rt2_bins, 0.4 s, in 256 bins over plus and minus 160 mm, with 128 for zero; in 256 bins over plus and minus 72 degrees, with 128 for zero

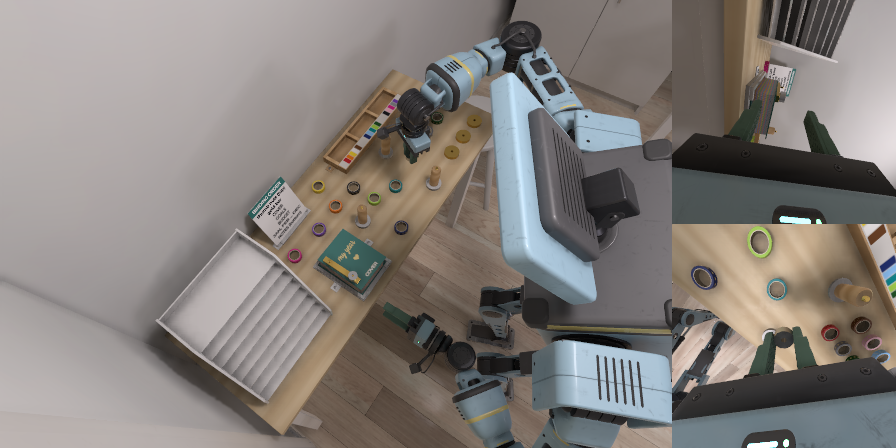R 433 -361 141, 0 -1 -100, 58 -82 0, 25. L 436 88 71, 91 -42 1, 0 2 100, 60. Base. Camera 417 404 1224, 16 -42 -89, -98 -18 -9

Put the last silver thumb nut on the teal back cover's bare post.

0 160 181 127 128 128 186 221 128 128 128 128 128 128 117 128 128 128
